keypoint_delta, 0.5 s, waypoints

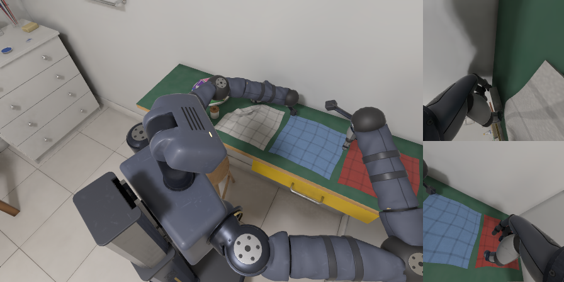R 434 646 466, 0 100 -1, 74 0 67, 25, tips 15 19 125, 15 75 126, 7 44 74, -10 40 66, -21 39 60. L 180 799 866, -78 57 25, -30 1 -95, 28, tips 15 -17 124, 15 -75 125, 6 -44 68, -10 -40 60, -21 -40 55. Base. Camera 1643, -4 80 60, 100 5 0

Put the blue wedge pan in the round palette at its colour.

R499500501497500496504499502t500500500i500500500m500500499r500500500l500500500 L496480498509507512500507485t500487498i501513498m500500496r500500499l500499497 B500500500
